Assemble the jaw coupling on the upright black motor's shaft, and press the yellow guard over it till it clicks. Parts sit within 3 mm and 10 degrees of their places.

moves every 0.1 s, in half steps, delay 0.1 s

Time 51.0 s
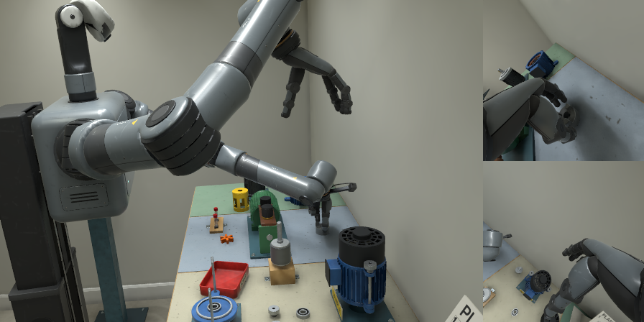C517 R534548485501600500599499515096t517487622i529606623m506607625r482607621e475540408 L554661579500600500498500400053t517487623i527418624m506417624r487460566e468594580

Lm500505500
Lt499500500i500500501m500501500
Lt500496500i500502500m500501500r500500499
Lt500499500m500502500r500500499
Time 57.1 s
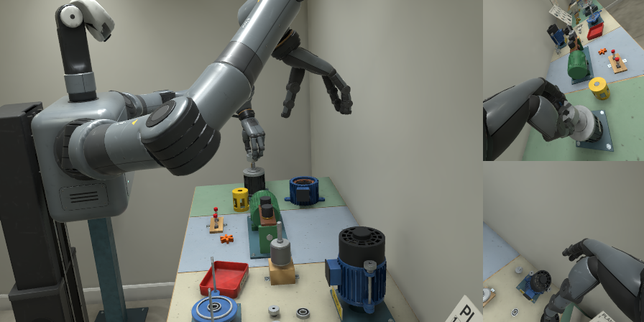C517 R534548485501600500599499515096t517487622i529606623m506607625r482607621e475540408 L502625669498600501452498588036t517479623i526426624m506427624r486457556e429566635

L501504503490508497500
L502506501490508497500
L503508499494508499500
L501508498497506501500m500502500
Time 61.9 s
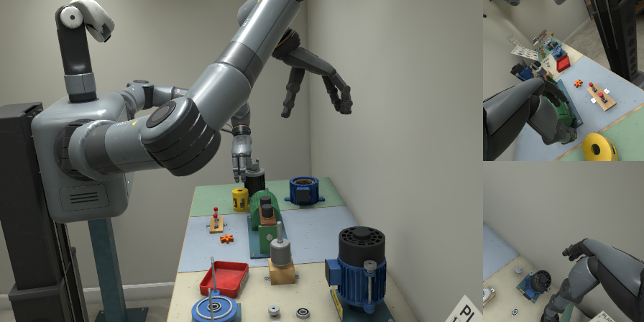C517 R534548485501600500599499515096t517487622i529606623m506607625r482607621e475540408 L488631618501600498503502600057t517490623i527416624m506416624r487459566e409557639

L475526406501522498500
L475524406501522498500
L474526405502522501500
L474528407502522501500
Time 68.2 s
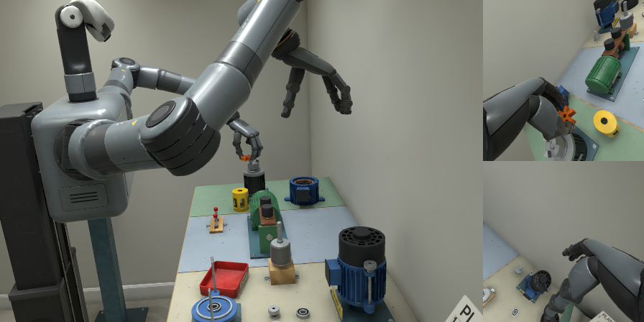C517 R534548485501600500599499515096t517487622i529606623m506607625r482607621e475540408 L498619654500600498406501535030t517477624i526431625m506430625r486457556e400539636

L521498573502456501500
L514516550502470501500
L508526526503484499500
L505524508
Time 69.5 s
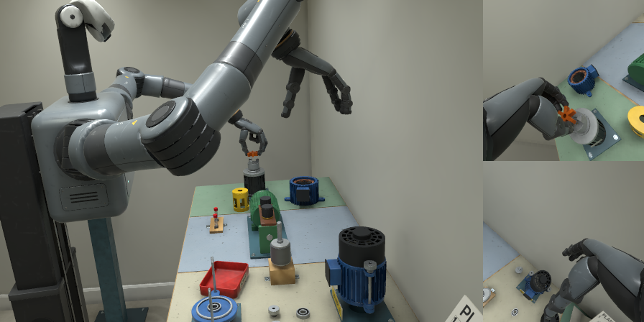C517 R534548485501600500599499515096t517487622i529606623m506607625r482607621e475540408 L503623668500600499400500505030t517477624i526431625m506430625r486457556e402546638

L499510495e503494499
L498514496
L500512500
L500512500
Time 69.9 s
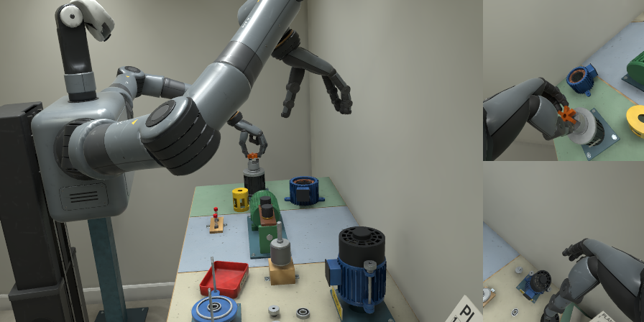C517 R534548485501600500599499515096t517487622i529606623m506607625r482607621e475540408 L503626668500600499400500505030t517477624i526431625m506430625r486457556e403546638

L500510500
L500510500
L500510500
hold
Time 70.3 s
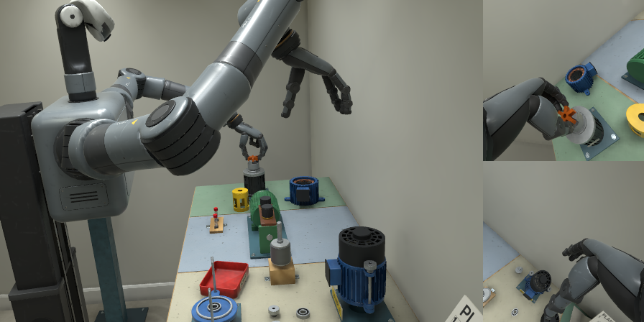C517 R534548485501600500599499515096t517487622i529606623m506607625r482607621e475540408 L503628668500600499400500505030t517477624i526431625m506430625r486457556e403547638

hold
hold
L498506499
L498512499t500492499i500504499m500504499
L500510500t500497500i500501500m500501500
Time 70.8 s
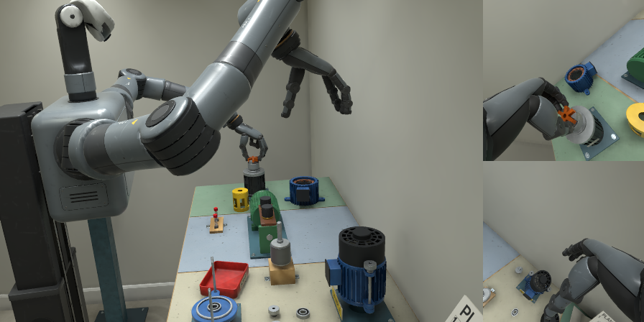C517 R534548485501600500599499515096t517487622i529606623m506607625r482607621e475540408 L503629668500600499400500505030t517477624i526431625m506430625r486457556e403548638

Lt500501500i500499500m500499500
Lt500501500i500499500
Lt500502500i500498500m500498500
Lt500503500i500497500m500497500
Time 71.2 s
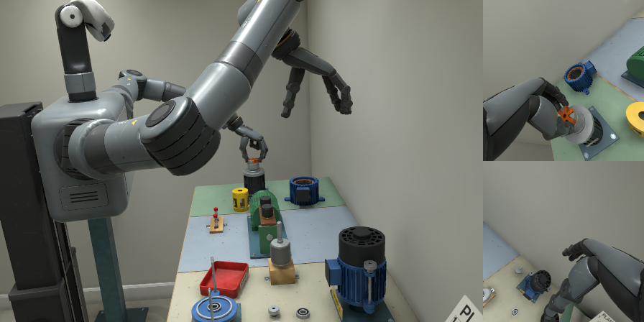C517 R534548485501600500599499515096t517487622i529606623m506607625r482607621e475540408 L503630668500600499400500505033t517478624i526429625m506429625r486457556e403548638

L500502500t500506500i501494500m500494500r500501502
Lt500507500r500501505
Lt500505500r500503507
Lt500501500r500502507
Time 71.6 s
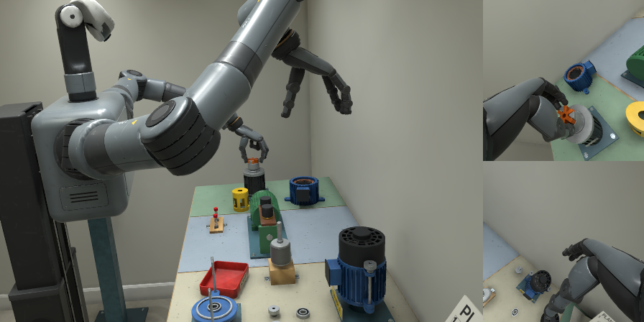C517 R534548485501600500599499515096t517487622i529606623m506607625r482607621e475540408 L503630668500600499400500505044t516484624i526424625m506423625r487458559e403548638

Lr500501505
Lr500500503
Lt500499500r500500502
hold
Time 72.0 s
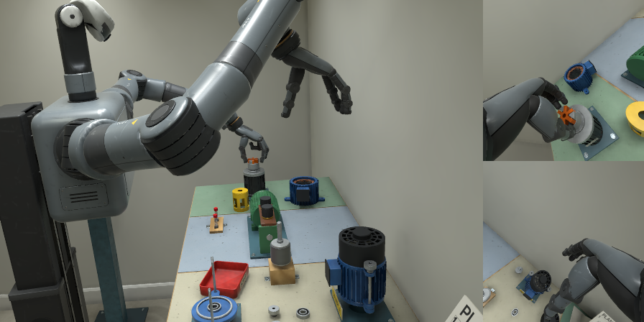C517 R534548485501600500599499515096t517487622i529606623m506607625r482607621e475540408 L503630668500600499400500505044t517484624i526423625m506423625r487460566e403548638

hold
L500476496t500505500i501495500m500495500
L503456488500502500500t500510500i501490500m500490500
L517464457500508500500t500509500
L530484423500516500500
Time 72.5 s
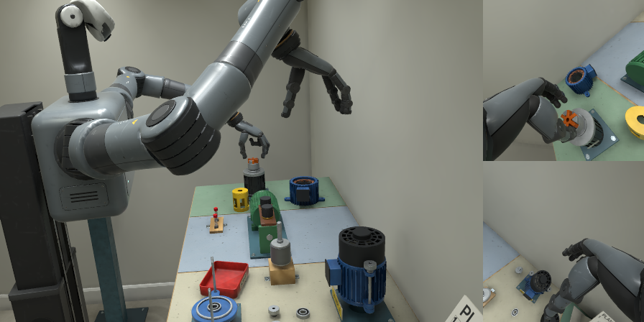C517 R534548485501600500599499515096t517487622i529606623m506607625r482607621e475540408 L504624664500600499400500507060t517491624i527415625m506415625r487460566e403545638

L538500406500520500500
L539508404500520500500
L538510406498520499500
L536510405498520499500
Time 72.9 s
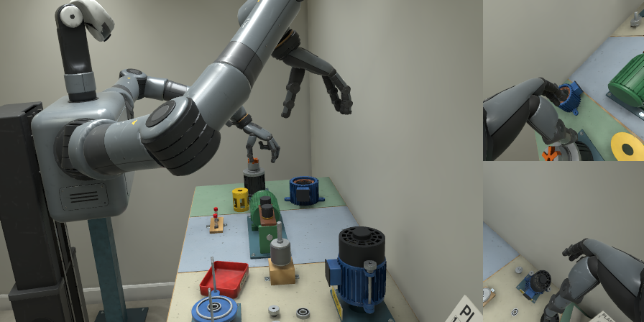C517 R535548485501600500599499515096t517487622i529606623m506607625r482607621e475540408 L512625643500600499403500522063t516493624i527413625m506413625r487460566e405549638

L536510402500520500500
L536510405500520500500
L536508405501520498500
L537510403501520498500
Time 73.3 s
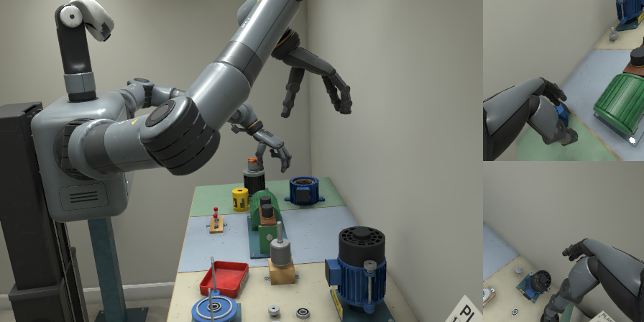C517 R534548485501600500599499515096t517487622i529606623m506607625r482607621e475540408 L520627622500600499407500537063t516493624i527413625m506413625r487460566e412558639

L537510403500520500500e544540494
L537510403500520500500e553536490
L536510405500520500500
L536510405498520499500
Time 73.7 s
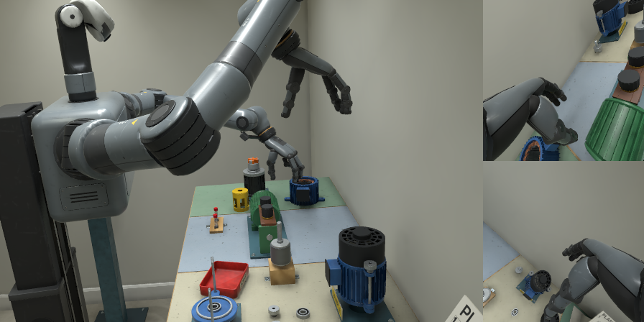C517 R534548485501600500599499515096t517487622i529606623m506607625r482607621e475540408 L528629601500600500414500551063t516493624i527413625m506413625r487460566e423567636

L536510405498520499500
L536510405500520500500
L536508405500520500500
L536508405501520498500
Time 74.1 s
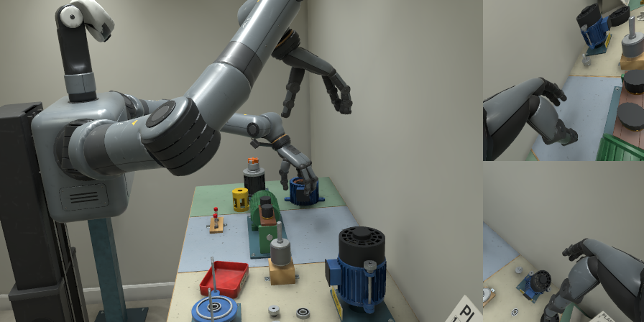C517 R534548485501600500599499515096t517487622i529606623m506607625r482607621e475540408 L536631580500600499423500563063t516493624i527413625m506413625r487460566e436575630

L537510403501520498500
L537510403500520500500
L536508405500520500500
L536508405498520499500
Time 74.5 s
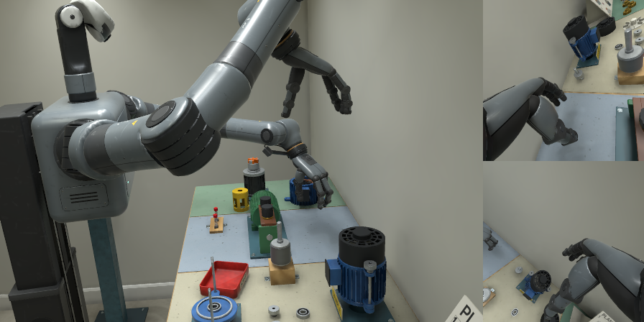C517 R534548485501600500599499515096t517487622i529606623m506607625r482607621e475540408 L544634559499600500433500575063t516493624i527413625m506413625r487460566e451581619

L536510405498520499500e562506437
L535510404501520498500
L537508403501520498500
L536510405500520500500
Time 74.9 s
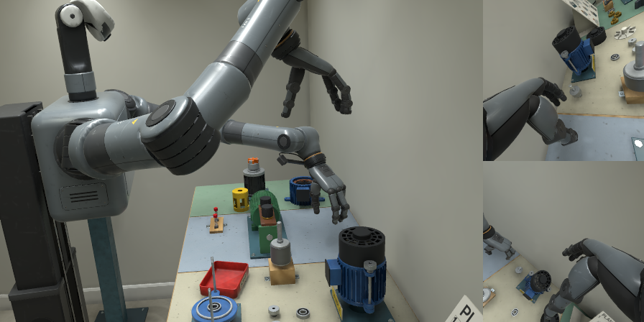C517 R534548485501600500599499515096t517487622i529606623m506607625r482607621e475540408 L552636538500600500446500584063t516493624i527413625m506413625r487460566e464582603

L536510405500520500500
L534510409498518499500
L527512425499514497500
L519516449501510498500
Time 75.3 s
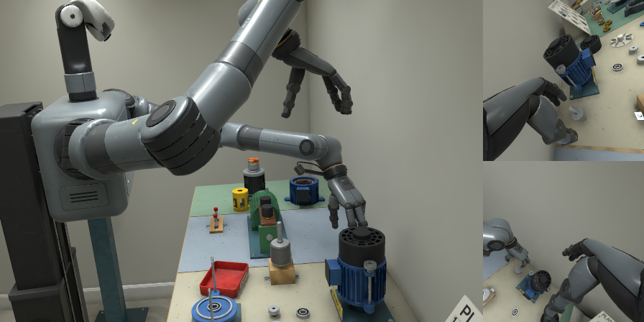C517 R535548484501600500599499515096t517487622i529606623m506607625r482607621e475539408 L559638518499600500458500591063t516493624i527413625m506413625r487460566e474581583

L511520474501506498500
L502518492
L501514503
L500508504
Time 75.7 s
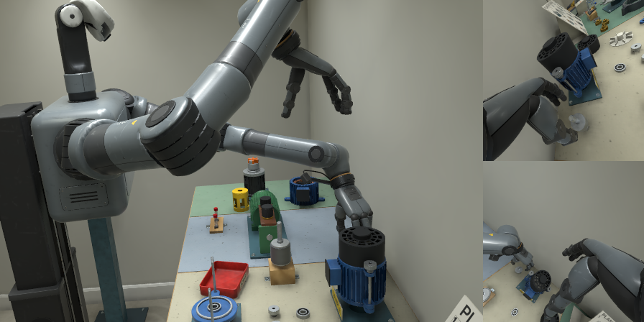C517 R534548485501600500599499515096t517487622i529606623m506607625r482607621e475540408 L561642515500600500460500592063t516493624i527413625m506413625r487460566e475581576

hold
L499500497
L499500497
hold
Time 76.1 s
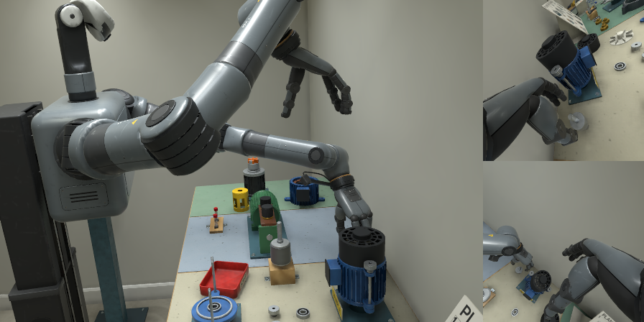C517 R534548485501600500599499515096t517487622i529606623m506607625r482607621e475540408 L561643515500600500460500592063t516493624i527413625m506413625r487460566e475582576

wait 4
L500500500
hold
hold
L500502500500490500500
L500504500500478500500
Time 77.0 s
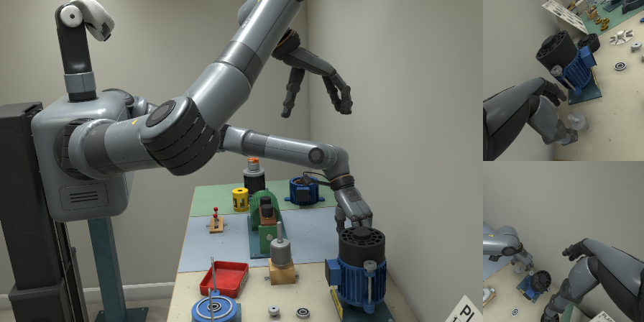C517 R534548485501600500599499515096t517487622i529606623m506607625r482607621e475540408 L561643515500600500459500591063t516493624i527413625m506413625r487460566e474582577

L502506501500468500500e493506526
L503506499500464500500
L501510498498464499500
L501520498498464499500t500497500i500502500m500503500
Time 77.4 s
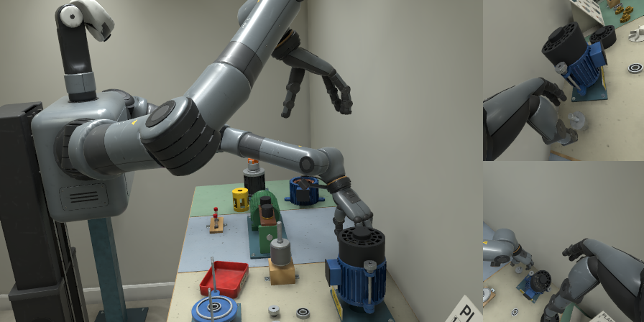C517 R534548485501600500599499515096t517487622i529606623m506607625r482607621e475540408 L561644515500600500439500579063t516493624i527413625m506413625r487460566e473584582

L501540498500474500500t500495500i500504500m500505500
L501556498500486500500
L500558500t501500500i500499500m500501500
L500548500500498500500t500496500i500502500m500502499r500500499
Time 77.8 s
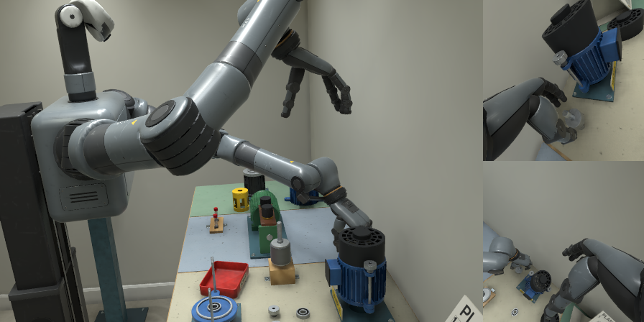C517 R534548485501600500599499515096t517487622i529606623m506607625r482607621e475540408 L561654514500600500427500568056t517489624i527416625m506417625r487460566e471589579

L498534499t500499500m500503500r500500501
L499522502t500496500i500504500m500505500
Lt500496500i500504500r500500501
L500502500t500499500i500501500m500501500
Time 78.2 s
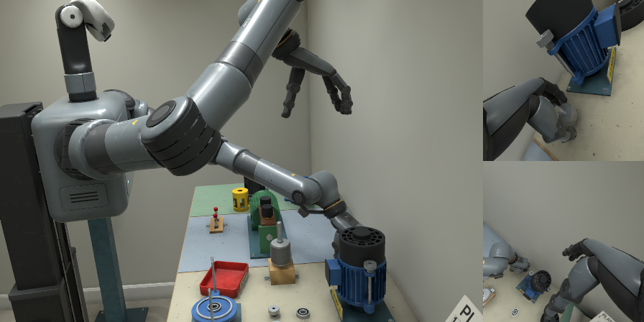C517 R534548485501600500599499515096t517487622i529606623m506607625r482607621e475540408 L561660514500600500426500568051t517487624i527419625m506421625r487460567e470591577

Lt500495499i500503499m500503499r500500498
Lt500497500i500505500m500505500r500500499
Lt500491500i499510500m500511500
Lt500500501i500500501m500499500
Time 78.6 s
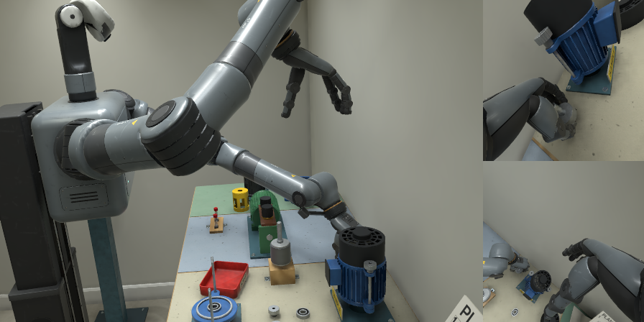C517 R534548485501600500599499515096t517487622i529606623m506607625r482607621e475540408 L562660514500600500426500568040t517482624i526424625m506426625r487460566e470591577

L499500502t500497500i500499500m500500499r500500499
Lt501493498i500500499m500500498r500500497
Lt501487498i499507499m500507499
Lt500489498m500507499r500500497
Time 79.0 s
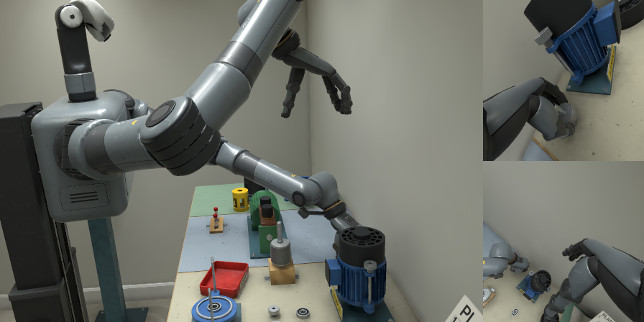C517 R534548485501600500599499515096t517487622i529606623m506607625r482607621e475540408 L561660514500600500426500568038t517479623i526424625m506425624r487460564e470591577

Lr500500497
hold
Li500505499r500500497
Lr500500497
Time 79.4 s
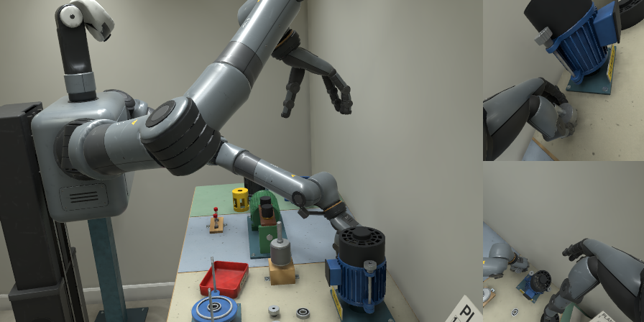C517 R534548485501600500599499515096t517487622i529606623m506607625r482607621e475540408 L561660514500600500426500568037t517480624i526426625m506427624r487460561e470591577

L500486500
L499464502
L495438511t501490498r500499499
L487416529500496500500e497472563
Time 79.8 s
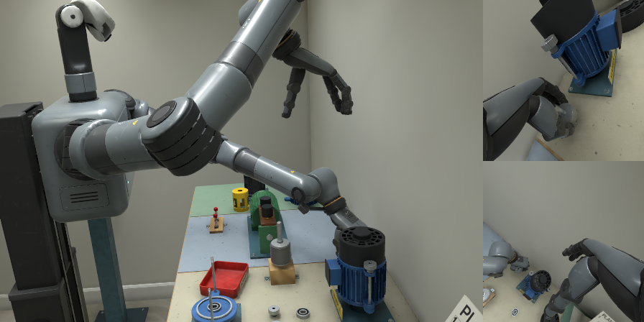C517 R535548484501600500599499515096t517487622i529606623m506607625r482607621e475540408 L561654515500600500426500568037t516480624i526426625m506426625r487460558e470589581

L479420555500492500500e486474581
L471438576498490499500r500499499e472484588
L464460590497490501500e460490590
L462472594499488502500
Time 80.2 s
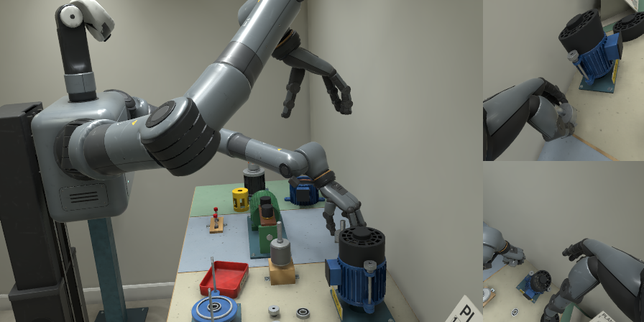C517 R534548485501600500599499515096t517487622i529606623m506607625r482607621e475540408 L555640530501600499422501562037t517480623i526426625m506426625r487458557e465585600

L462478594500488500500r500499499
L462478594500488500500
L462478594499488502500
L462478594501488503500
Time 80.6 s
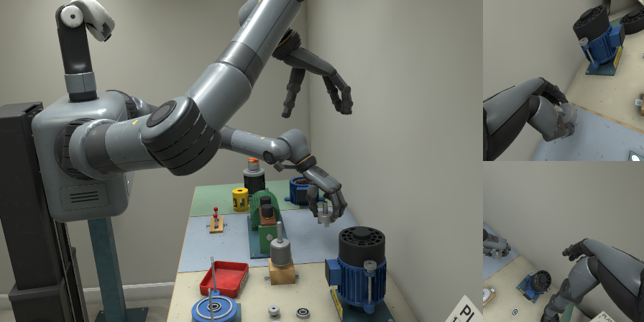C517 R535548485501600500599499515096t517487622i529606623m506607625r482607621e475540408 L547636551501600499416501555037t517480623i526426625m506426625r486457556e453583616

L461480596502488501500e441472558
L462478594500488500500e438466556
L462478594499488502500
L462478594499488502500
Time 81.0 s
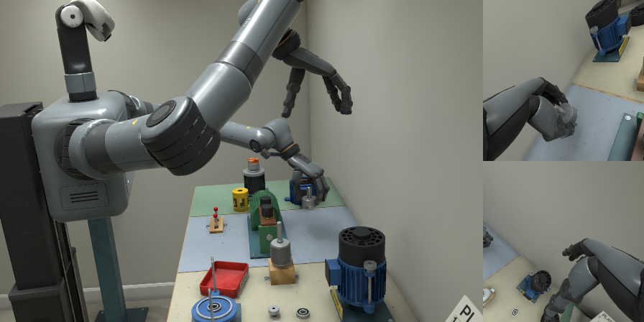C517 R535548485501600500599499515096t517487622i529606623m506607625r482607621e475540408 L539632572501600499412501547037t517480623i526426625m506426625r486457556e439577628

L462478594500490500500
L462478594500490500500
L462478594500488500500
L463480592502488501500
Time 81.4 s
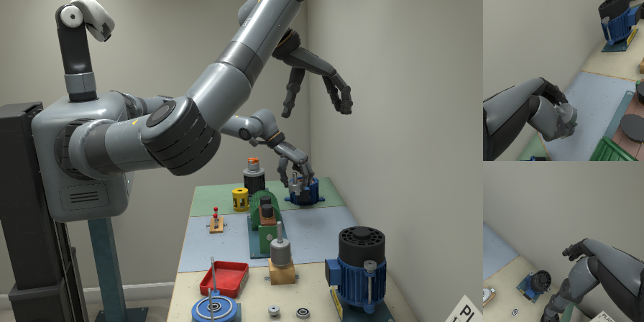C517 R535548485501600500599499515096t517487622i529606623m506607625r482607621e475540408 L531627593501600499408501539037t517480623i526426625m506426625r486457556e425568636

L463478592502488501500
L462478594499488502500e448442513
L462478594499488502500e451440508
L462478594500488500500
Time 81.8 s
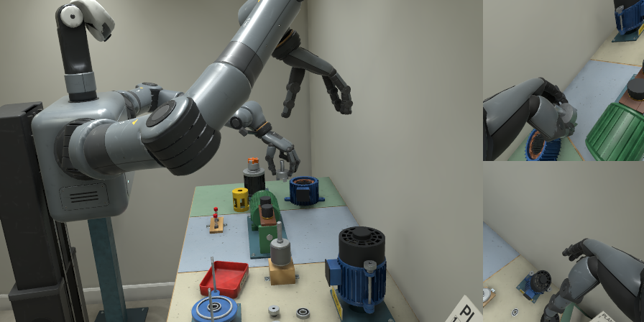C517 R535548485501600500599499515096t517487622i529606623m506607625r482607621e475539408 L523623613501600498405501530037t517480623i526426625m506426625r486457556e414556639

L462478594500488500500
L463478592500488500500
L463478592500488500500
L462478594502488501500
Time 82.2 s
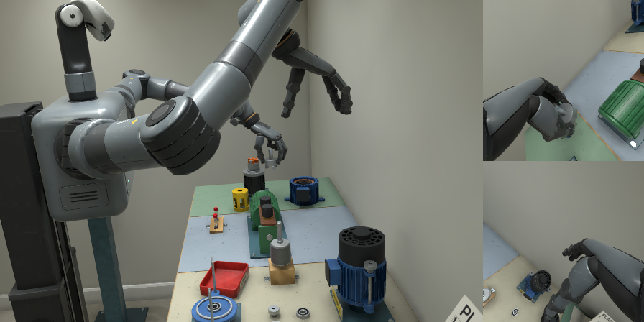C517 R534548485501600500599499515096t517487622i529606623m506607625r482607621e475539408 L515619634501600498402502521037t517480623i526426625m506426625r486457556e406546638

L462478594502488501500
L462478594500488500500
L463478592500488500500
L460480593499488502500
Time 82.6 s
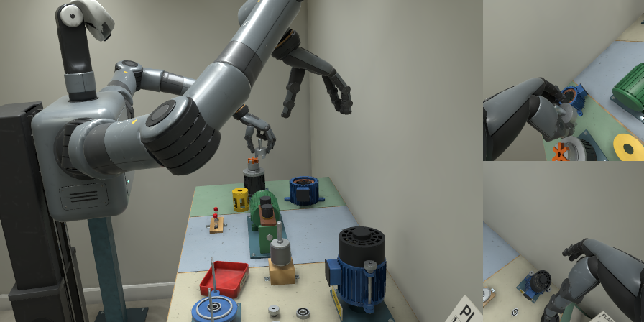C517 R534548485501600500599499515096t517487622i529606623m506607625r482607621e475539408 L507615655501600499401502512037t517480623i526426625m506426625r486457556e402539636

L466492580499490502500
L476510558502492501500
L485524533
L494522513
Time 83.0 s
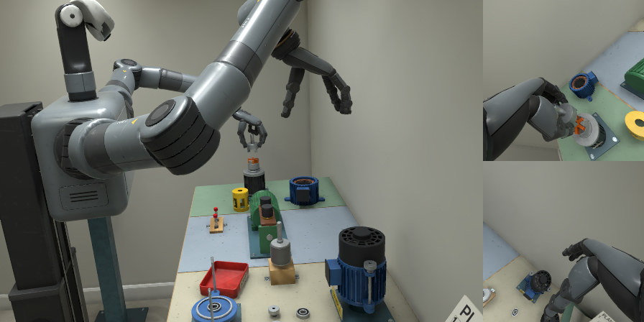C517 R534548485501600500599499515096t517487622i529606623m506607625r482607621e475539408 L501616668501600499400501507037t517480623i526426625m506427625r486457556e401540637

L499514502500498500500
L499508497
L499502497
Lt502490498m500506498
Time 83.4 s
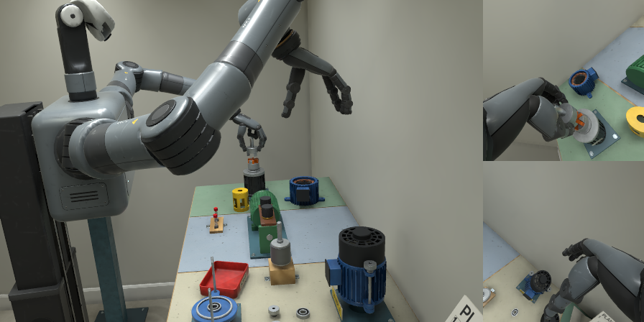C517 R535548485501600500599499515096t517487622i529606623m506607625r482607621e475539408 L502619668501600499400501506037t517480623i526426625m506427625r486457556e402541637

hold
L500498500
hold
hold
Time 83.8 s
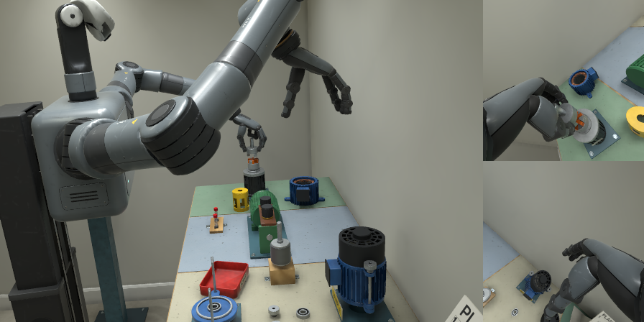C517 R534548485501600500599499515096t517487622i529606623m506607625r482607621e475539408 L502619669501600499400501506037t518480623i526426625m506427624r486457556e402541637

hold
hold
L498496499
L497496498
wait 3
L499502497500504500500
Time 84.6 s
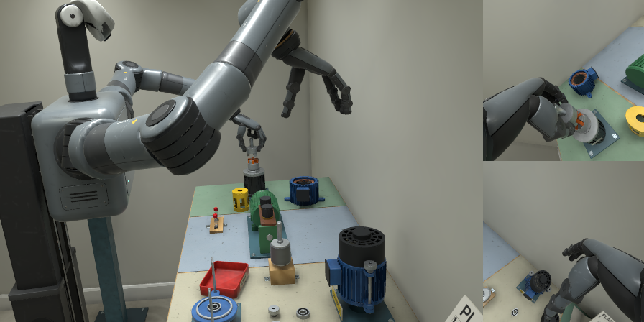C517 R534548485501600500599499515096t517487622i529606623m506607625r482607621e475539408 L501619668501600499400501506037t518480623i526426625m506427624r486457556e402541637

L500508496500506500500
L499512497
L501512498t500490498
L501510498
